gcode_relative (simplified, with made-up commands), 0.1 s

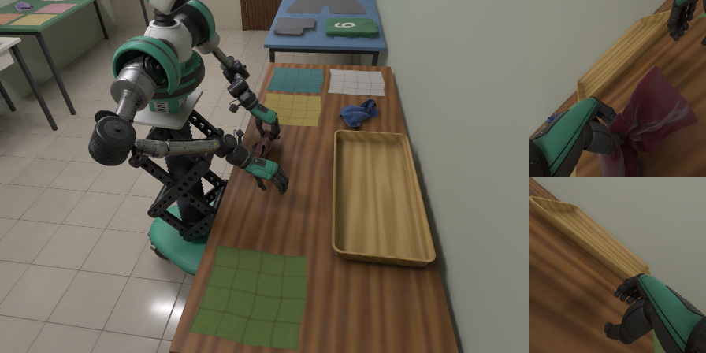R 424 -291 867, 21 1 -98, 98 1 21, 49, tips 15 15 124, 21 79 126, 4 79 126, -13 80 122, -27 82 109. L 363 -25 875, 3 0 -100, -99 15 -3, 4, tips 15 -40 124, 21 -58 125, 4 -60 124, -13 -55 122, -27 -56 109. Base. Camera 566 -1150 1680, -14 74 -66, 99 16 -3

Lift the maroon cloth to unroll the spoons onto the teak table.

T1 G91 G1 X0.0 Y0.0 Z0.0 A0.0 B0.0 C0.0 S49.1
T2 G91 G1 X4.5 Y0.2 Z6.0 A0.0 B0.0 C0.3 S1.6
T2 M100 (thumb) 0.0 1.0 0.4
T2 M100 (middle) 0.0 0.5 1.0
